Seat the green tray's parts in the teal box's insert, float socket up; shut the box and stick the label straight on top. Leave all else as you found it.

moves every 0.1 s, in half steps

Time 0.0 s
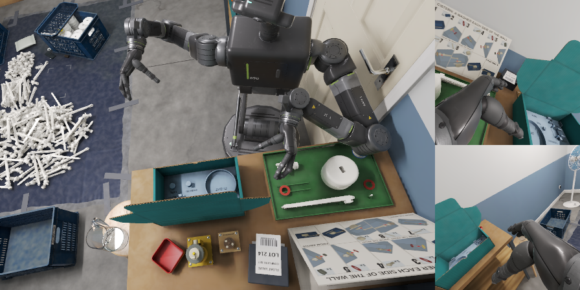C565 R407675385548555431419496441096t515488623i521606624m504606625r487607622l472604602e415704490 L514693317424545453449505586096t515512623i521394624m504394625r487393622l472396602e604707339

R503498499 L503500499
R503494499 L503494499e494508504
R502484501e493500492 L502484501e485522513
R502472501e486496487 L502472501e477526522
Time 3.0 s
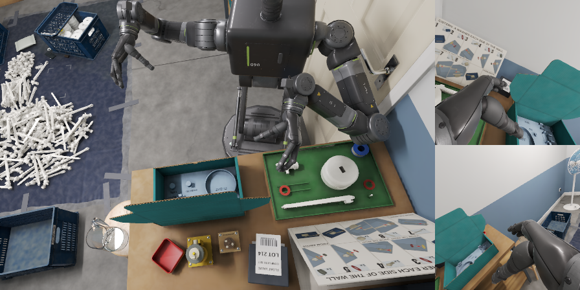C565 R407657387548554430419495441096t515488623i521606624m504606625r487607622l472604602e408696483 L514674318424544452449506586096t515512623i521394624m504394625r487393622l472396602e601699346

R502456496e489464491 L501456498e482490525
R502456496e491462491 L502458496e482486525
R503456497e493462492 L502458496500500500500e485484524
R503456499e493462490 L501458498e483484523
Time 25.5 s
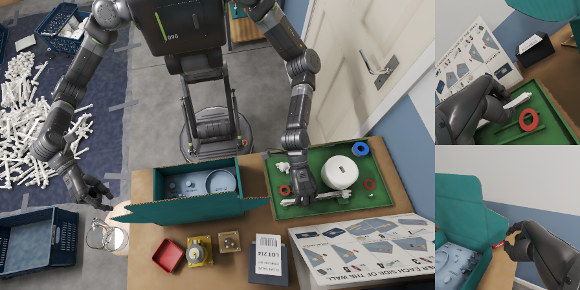C565 R393679289561579491513479403000t519556618i521591625m505536573r491533567l480534562e337674386 L541726293505593464483536592009t515469625i521445626m504444626r488444622l473447610e554686409

Lt503472489i499513494m501507496r500504498
Li499514494
Lt502474490i499516493m500509496l500502499
Lt502475490
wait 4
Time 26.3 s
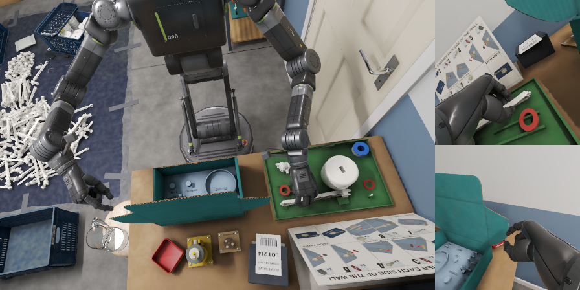C565 R393679289561579491513479403000t519556618i521591625m505536573r491533567l480534562e337674386 L541726292505593464483536592007t516467624i522445626m504445626r487444622l473450609e554686409

R525496513495492502500 L502476496508502502500
R550494525491484505500 L502452492519504502500
R565496530489480506500 L499426493527506504500
R564494529486478507500 L490424502529510504500
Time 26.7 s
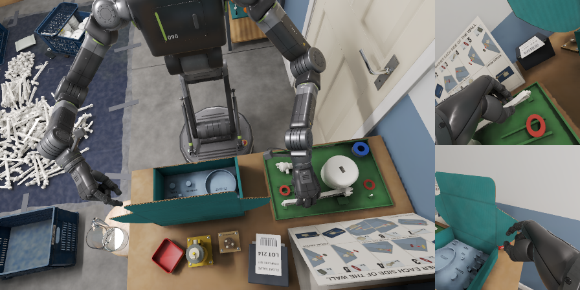C565 R401678292559580492522474406000t519556618i521591625m505536573r491533567l480534562e338675386 L541719292503597475485526596007t516467624i522445626m504445625r487445621l473449609e556680403

R564494529487478505500 L481428522523520502500
R563494531487478505500 L470442541515528500500
R563494531487478505500 L465454557509534500500
R565492532487478505500 L463460562506538501500
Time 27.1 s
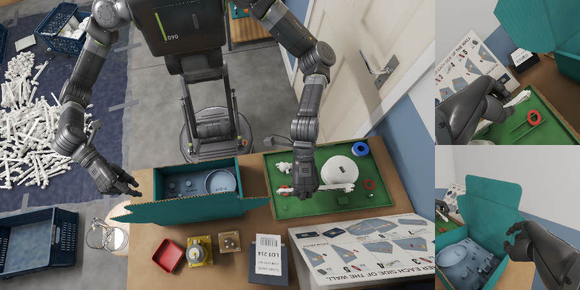C565 R414678298557582494538467413000t519556618i521591625m505536573r491533567l480534562e341677384 L535707299500599486502514599007t516467624i522445626m504445625r487445621l473449609e562673403

R564494529489480506500 L460464563504540500500
R564494529489480506500 L460466563503540499500e534472531
R562496528487478505500 L458466562502538501500
R562494528487478505500 L458464562504538502500
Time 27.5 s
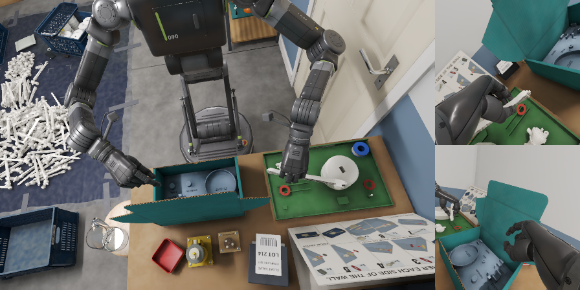C565 R427677303555584495551462423000t519556618i521591625m505536573r491533567l480534562e346679382 L527700311497599489529512595007t516467624i522445626m504445625r487445621l473449609e569667409

R562496528487478505500 L457466560504540502500t500474490r501503499
R564494529487478505500 L456468557503540499500
R562494528489478506500 L454472552503538499500
R561494530489478504500 L452476548502538501500
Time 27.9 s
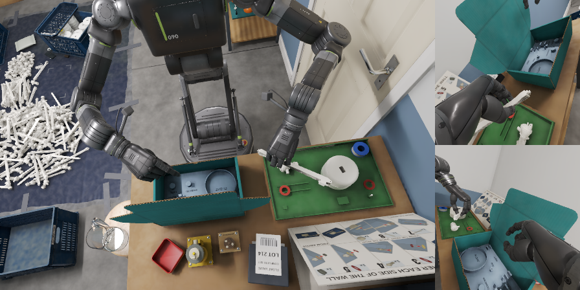C565 R440677309552585496564458435000t519556618i521591625m505536573r491533567l480534562e351680378 L519694323495600492553509584007t516467624i522445626m504445625r488445621l473449609e572664412

R561494530488480503500 L450480541502540501500
R563494531487480505500 L446484537502540501500
R564494529487478505500 L441486532500540500500
R559494529487478505500 L443490529500538500500
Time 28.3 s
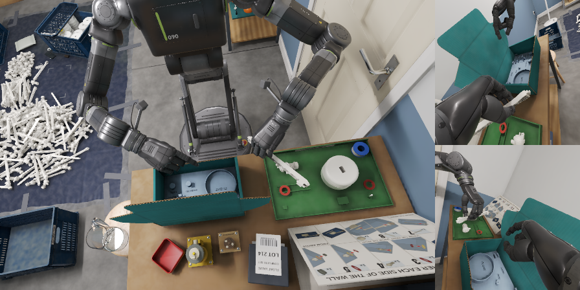C565 R452676314550587496574455449000t519556618i521591625m505536573r491533567l480534562e358680373 L508691330493600494574509566007t516467624i522445626m504445625r488445621l473449609e571664410

R559496529487480505500 L441492528500538500500
R559494529487480505500 L441490528502538501500
R559498525489478506500 L441490528500540500500
R554504520489478506500 L444490527500538500500
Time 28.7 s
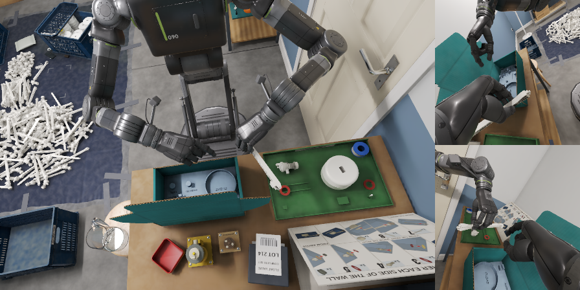C565 R465676320547588495582455465000t519556618i521591625m505536573r491533567l480534562e366680369 L497689336492600497590509544007t516467624i522445626m504445625r488445621l473449609e567666404

R549514514487478505500 L442492526500538500500
R543522507488480503500 L441490528500538500500i498517492
R538526500488480503500 L441492528500538500500
R533528495489480504500 L444492527500536500500
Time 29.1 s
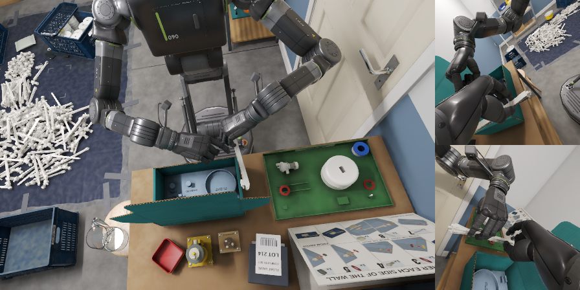C565 R474680321545589494587455481000t519556618i521591625m505536573r491533567l480534562e373680366 L485688341492600499598509518007t516468625i525446625m504445625r488445622l473449609e562667397

R521518498492486503500 L463494518502524501500
hold
hold
hold
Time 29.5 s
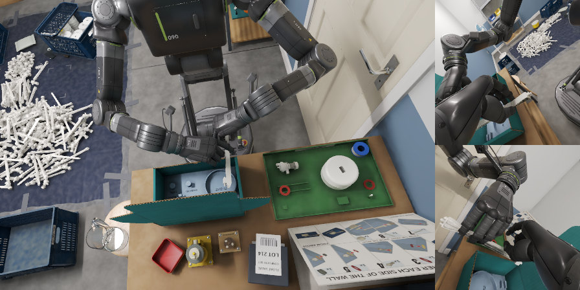C565 R477683320544590494589456489000t519556618i521591625m505536573r491533567l480534562e376679365 L481688343491600500599509508007t516468625i526447625m504445625r488445622l473449609e559668394

hold
hold
hold
R496500500 L497498501i494516492
R496500500
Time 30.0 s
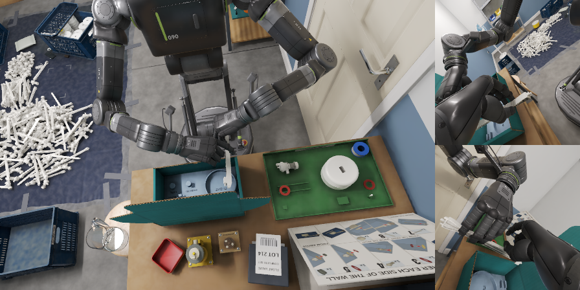C565 R477683320544590494589456488000t519556618i521591625m505536573r491533567l480534562e376680365 L481688343491600500599509508007t516468625i525447625m504445625r488445622l473449609e559668394

hold
hold
R497512503504504502500
R494524504505508502500
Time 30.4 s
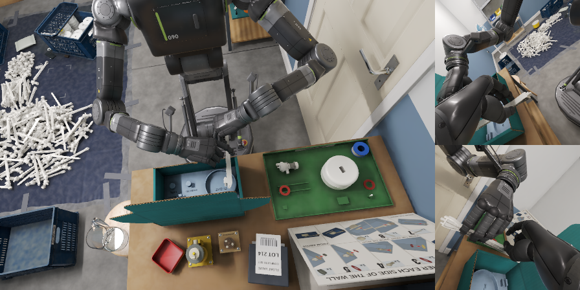C565 R476685320543590495589457486000t519556618i521591625m505536573r491533567l480534562e376680366 L481688343491600500599509508007t516468625i525447625m504445625r488445622l473449609e559668394

R496530505505508502500
R498528505
R498526504
R498524504
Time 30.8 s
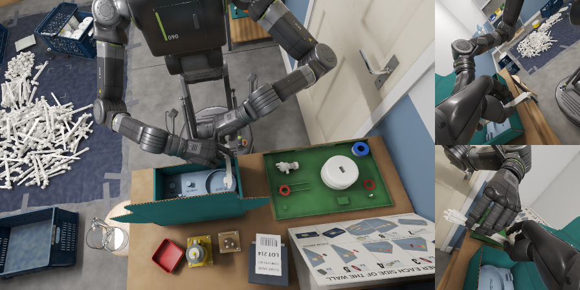C565 R476690320542591495589458483000t519556618i521591625m505536573r491533567l480534562e375682368 L481688343491600500599509508007t516468625i525447625m504445625r488445622l473449609e559668394

R499514502 Lt502472489i495517492r501504498
hold
hold
Li497517492r500503499
Ri499499500
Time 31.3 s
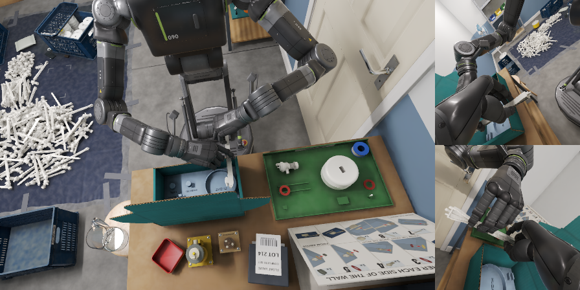C565 R476692321542591495589458483000t519556618i521591625m505536573r491533567l480534562e375683368 L481688343491600500599509508007t516468625i523446625m504445625r488445621l473449609e559668394

Ri499498500
Ri500492500
Ri501485501
Ri502486501
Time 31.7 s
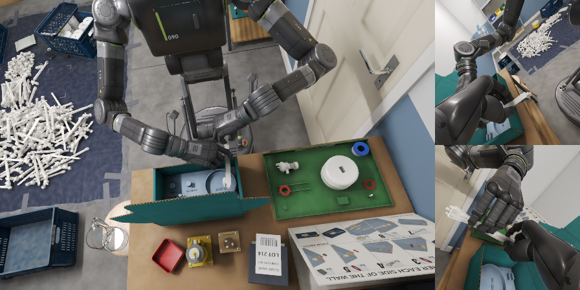C565 R476692320542591495589458483000t519556618i521583626m505536573r491533567l480534562e375683368 L480688343491600500599509508007t515468625i523447625m504445626r488444622l473449609e559668394

Ri502486500 Li497516493r501505498
R497498503i502485499
Rt498502498i501484498
Rt498503497i500485498 Lt504473489i499515493
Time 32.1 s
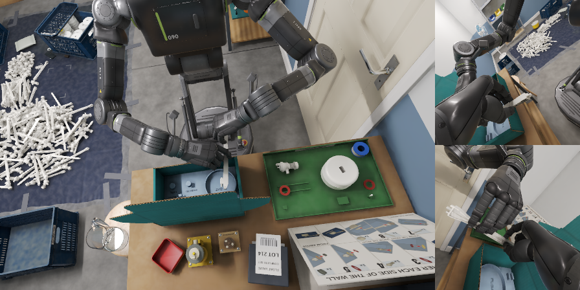C565 R476692320542591495589458483000t519554618i524577627m505536573r491533567l480534562e375683368 L480688343491600501599509507007t514468625i521446625m504444626r488443622l473449609e559668394

Rt498506495
Rt498509494
Rt499511493
hold
hold
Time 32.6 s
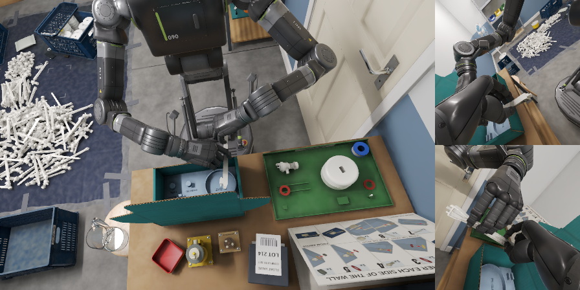C565 R476692320542591495589458483000t518555616i524577627m505536572r491533567l480534562e375683368 L480688343491600501599509508007t515468625i523447625m504444626r488443622l473449609e559668394

R486506492500516500500
R476514480500530500500
R469518471499538502500 Lt506472489m501510495
R467518465499540502500
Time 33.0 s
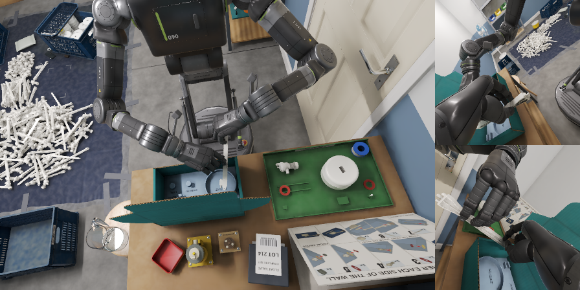C565 R472695316540591487584458466000t518559614i524567625m505536572r491533567l480534562e372685371 L481688343491600501599509508007t514468624i523447625m504444626r489446621l473449609e559668394

R469518471499542502500t501498502 Lr499503499
R470518473497542501500t500497503i500497499 Li496516493r499500500
R477512478497532501500
R488506488499518502500
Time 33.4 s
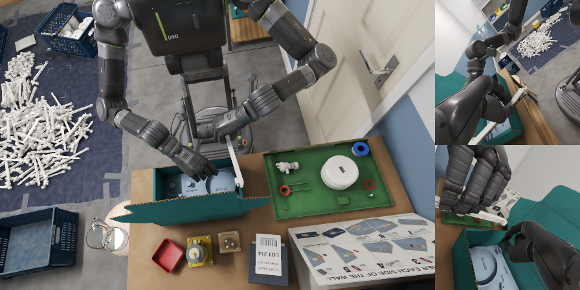C565 R466698310535591477574459446000t519556617i524564624m505536572r491533567l480534562e372690376 L481688343491600500599509508006t517467624i517444626m504447625r488448621l473449609e559668394

Lt504474490i501515494m500507497r500501500
hold
Ri498501501
Ri497514501 Lt501475490i502517493r500501500
